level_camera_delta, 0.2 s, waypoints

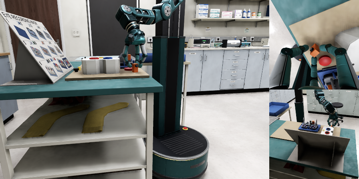R 3 103 865, 0 100 1, -75 0 66, 38, tips 0 -27 152, 24 14 152, -24 14 153. Base. Camera 1014, 0 26 97, 100 1 0

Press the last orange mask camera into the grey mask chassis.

R500500500500500500494t500505500i495498500m505497500 B500500500
